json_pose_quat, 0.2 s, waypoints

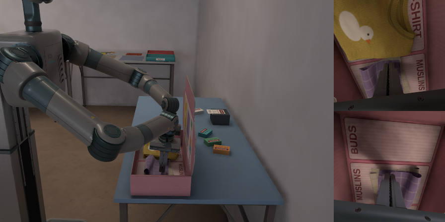R 595 -62 42, -8 18 -98, -100 3 9, 2. L 599 60 41, -9 -17 -98, 100 -3 -8, 2. Base. Camera 628 -1233 752, -2 94 -34, 100 3 3
{"right": {"position": [0.595, -0.062, 0.042], "rotation": [0.033, -0.690, 0.717, 0.093], "gripper": 0.002}, "left": {"position": [0.599, 0.060, 0.041], "rotation": [0.031, 0.712, 0.695, -0.092], "gripper": 0.002}, "base": [0.000, 0.000, 0.000]}

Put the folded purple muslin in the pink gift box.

{"right": {"rotation": [0.032, -0.690, 0.717, 0.092], "gripper": 0.015}, "left": {"gripper": 0.015}}
